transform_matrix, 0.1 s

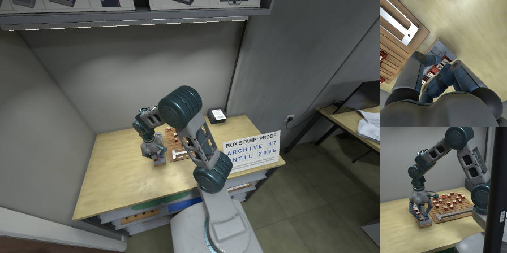R 488 232 69, 1 -3 -100, 1 100 -3, 22, tips 0 -20 158, -23 0 97, 0 20 157, 15 0 128. Base. Camera 19 144 753, 68 -17 -71, -24 -97 0
matrix: -1.000 0.010 0.006 0.488 0.009 1.000 -0.026 0.232 -0.006 -0.026 -1.000 0.069; gripper: 0.022; thumb: 0.000 -0.020 0.158; index: -0.023 0.000 0.097; middle: 0.000 0.020 0.157; ring: 0.015 0.000 0.128
base: 0.000 0.000 0.000

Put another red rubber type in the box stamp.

matrix: -0.990 0.140 0.002 0.503 0.140 0.990 -0.027 0.206 -0.006 -0.027 -1.000 0.071; gripper: 0.021; thumb: 0.000 -0.020 0.157; index: -0.023 0.000 0.098; ring: 0.018 0.000 0.125
